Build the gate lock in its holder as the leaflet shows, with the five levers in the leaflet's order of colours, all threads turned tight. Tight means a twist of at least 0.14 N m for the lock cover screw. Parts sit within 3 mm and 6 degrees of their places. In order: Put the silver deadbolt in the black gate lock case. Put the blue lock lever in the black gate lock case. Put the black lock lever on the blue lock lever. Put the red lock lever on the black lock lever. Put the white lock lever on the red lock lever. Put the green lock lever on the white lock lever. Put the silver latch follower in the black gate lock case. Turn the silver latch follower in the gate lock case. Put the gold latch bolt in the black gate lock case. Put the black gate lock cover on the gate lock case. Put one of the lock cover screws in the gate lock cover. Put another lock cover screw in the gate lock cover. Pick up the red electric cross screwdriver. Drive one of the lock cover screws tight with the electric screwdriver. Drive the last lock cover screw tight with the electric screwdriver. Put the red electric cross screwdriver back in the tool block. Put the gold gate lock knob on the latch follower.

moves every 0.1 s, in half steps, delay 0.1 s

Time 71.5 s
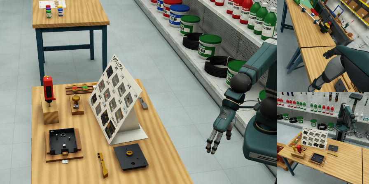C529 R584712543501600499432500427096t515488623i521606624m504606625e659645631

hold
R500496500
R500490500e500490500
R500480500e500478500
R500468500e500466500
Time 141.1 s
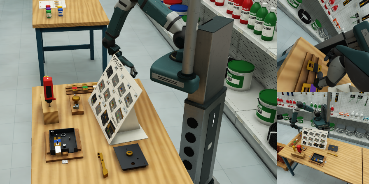C529 R493758755496596472598499481027t516518606i516576608m506544574e504628749

R500534500
R500524500
R500514500
hold
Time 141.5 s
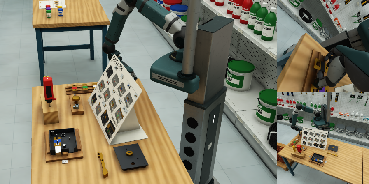C529 R493765755495596473598499481027t516518606i516576608m506544574e501634751

hold
Rt501504500i501495500
hold
Ri501495500
Rt500503500i500495500
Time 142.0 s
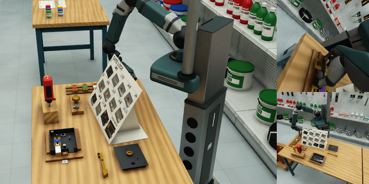C529 R493765755495596473598499481023t517520606i517572608m506544574e501634751

Ri500495500
Ri500495500
Rt500496500i501495500
Rt500498500i500499500
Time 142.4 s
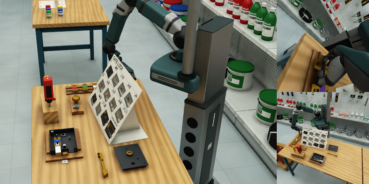C529 R493765755495596473598499481018t517523606i517567608m506544574e501634751

Rt500503500i500498499m500500499
Rt500506499i500498498m500500497
hold
Ri501496499m500500497
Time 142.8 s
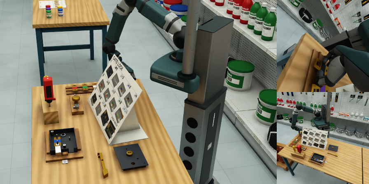C529 R493765755495596473598499481016t516524606i518565607m506544573e501634751

Rm500500497
Rt500501500i500496499m500500497
Ri500497499m500500497
hold
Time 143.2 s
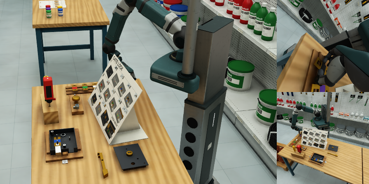C529 R493765755495596473598499481015t517525606i517565608m506544569e501634751

hold
R500498500
R500494500
R500490500
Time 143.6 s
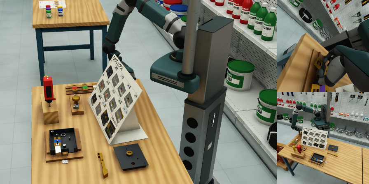C529 R493764755495596473598499481015t517525607i517565608m506544567e501634751

R500488500
R500488500
R500490500
hold
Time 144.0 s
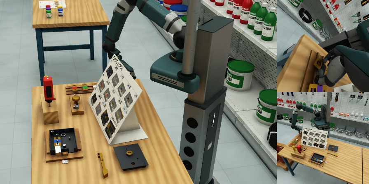C529 R493762755495596473598499481015t517525607i517565608m506544567e502632750

hold
hold
R498484501499498503500
R492468501498494505500
R469462504492476521500
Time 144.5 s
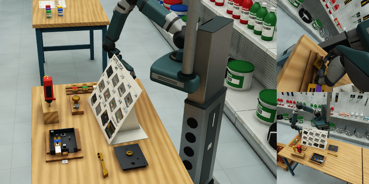C529 R493761755495596472598500482015t517525607i517565608m506544567e502631750

R443464509484456535500
R424464511482440545500
R417464509484432548500
R414468506485426548500
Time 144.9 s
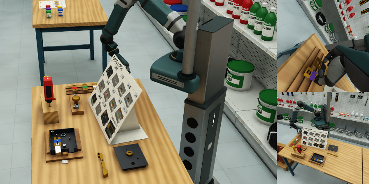C529 R482753756484590461597522509015t517525607i517565608m506544567e506624746

R413474505488424544500
R411482501492422543500t499501499
R410488499496420541500i501496499
R411494495499418539500t499503499i501495499m500500499
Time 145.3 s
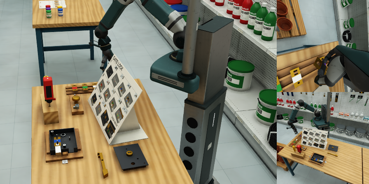C529 R463747756483580443567552553015t517525607i517565608m506544567e506621742

R409500491503416538500i501495498m500500498
R408502487507414536500
R406500484512414534500
R406500479516412532500m500500499
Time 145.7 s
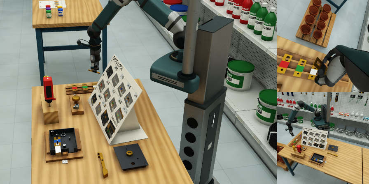C529 R444746754500579438508561579014t517525607i518565608m506544566e502623739

R407502477520412531500
R407506470523412529500
R405508467527414528500
R406516462530414529500
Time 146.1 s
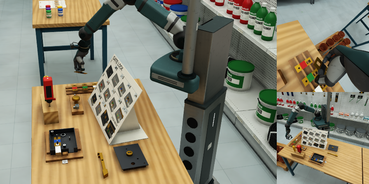C529 R424746750517588455445546570014t517526607i518565608m507544565e497628734

R406522458533414527500
R408532452538416527500
R409540450540418528500
R414544447542424528500
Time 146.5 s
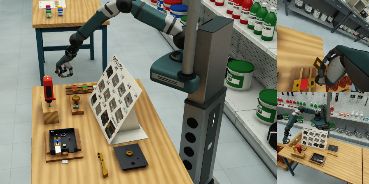C529 R405751743517598490406519529014t517526607i518565608m507544565e490638728

R422544449541432526500
R441542460532450519500
R465538474521470513500
R486530487509486507500
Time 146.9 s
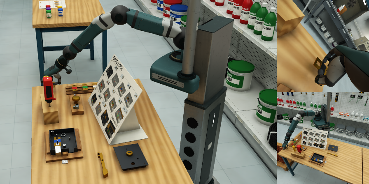C529 R388760734497597523401501483014t517526607i518565608m507544565e484651722

R498520494i501496498
R501510497t499501498m500500501
Rm500500502
Ri500496499
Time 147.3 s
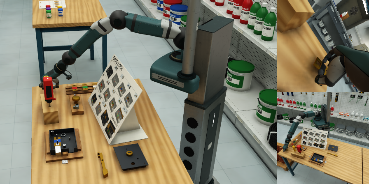C529 R385764733493596527403499477014t517526607i518566608m507544565e483655721

R500500500m500500502
hold
R500508500
R500518500
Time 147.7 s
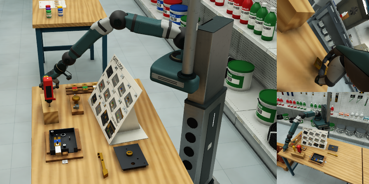C529 R385764733493596527403499477015t516525606i517565609m506544567e483655721

R500520500
R500516500
hold
hold
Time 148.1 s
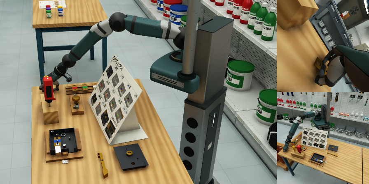C529 R385768733493596527403499477015t516525606i517565609m506544568e482658721

R501502502491510499500
R501502502481524497500
R501502502470538495500
R502502504462550497500
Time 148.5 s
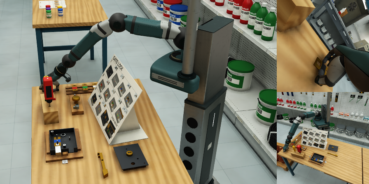C529 R386768732496598521401499485015t516525607i517565609m506544568e482659722

R502500504460554502500
R502502504459556507500
R502502504459556511500
R502502504462552514500
